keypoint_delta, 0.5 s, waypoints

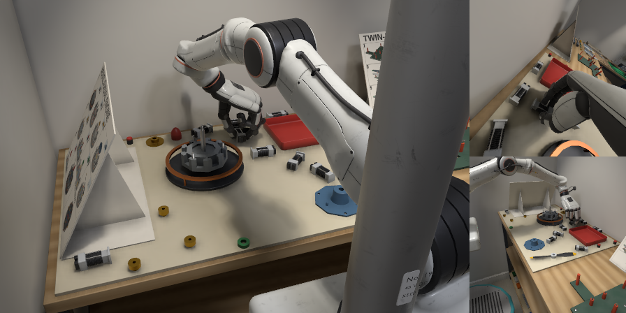R 3 591 1118, -3 99 10, 96 0 29, 18, tips 22 49 175, 33 87 177, 9 89 177, -14 57 90, -30 57 81. Base. Camera 628, -1 52 86, 100 2 0

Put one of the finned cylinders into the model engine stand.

R507450466502499488470501488t503527490i498487496m499485493r500501492l500502495 B500500500
